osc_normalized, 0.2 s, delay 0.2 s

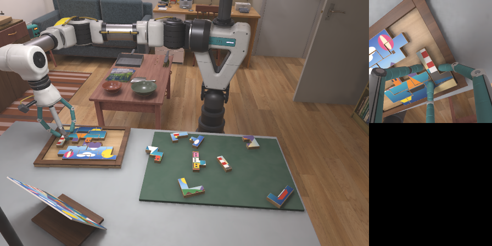R 486 -509 35, -9 10 -99, -75 -66 1, 37, tips 0 -25 199, 22 13 200, -22 12 200. Base. Camera 1127 24 615, -81 -13 -58, -18 98 4

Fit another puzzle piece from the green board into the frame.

[-0.012, 0.063, 0.077, -0.024, -0.029, 0.021, 0.54, 0.000, 0.000, 0.000, 0.000, 0.000, 0.000, 0.000, 0.000, 0.000, 0.000, 0.000, 0.000]
